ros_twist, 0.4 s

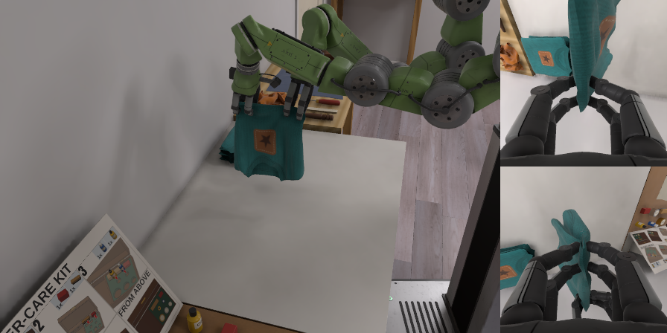R 511 -81 302, 27 31 -91, 20 91 37, 4, tips 18 -10 144, 18 10 144, -18 11 144, -18 -7 143. L 648 -116 304, 11 -30 -95, 27 93 -27, 3, tips 18 10 143, 18 -9 144, -18 -10 144, -18 10 143. Base. Camera 538 1052 916, 8 -82 -57, -100 -6 -5

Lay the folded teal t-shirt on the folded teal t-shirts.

right_twist: {linear: {x: 0.014, y: -0.049, z: 0.010}, angular: {x: 0.00, y: -0.04, z: 0.00}}
right_gripper: {position: 0.000}
right_thumb: {thumb_x: 0.000, thumb_y: 0.000, thumb_z: 0.000}
right_index: {index_x: 0.000, index_y: 0.000, index_z: 0.000}
right_middle: {middle_x: 0.000, middle_y: 0.000, middle_z: 0.000}
right_ring: {ring_x: 0.000, ring_y: 0.000, ring_z: 0.000}
left_twist: {linear: {x: 0.014, y: -0.049, z: 0.012}, angular: {x: -0.03, y: -0.04, z: 0.00}}
left_gripper: {position: 0.000}
left_thumb: {thumb_x: 0.000, thumb_y: 0.000, thumb_z: 0.000}
left_index: {index_x: 0.000, index_y: 0.000, index_z: 0.000}
left_middle: {middle_x: 0.000, middle_y: 0.000, middle_z: 0.000}
left_ring: {ring_x: 0.000, ring_y: 0.000, ring_z: 0.000}
cmd_vel: {linear: {x: 0.000, y: 0.000}, angular: {z: 0.000}}
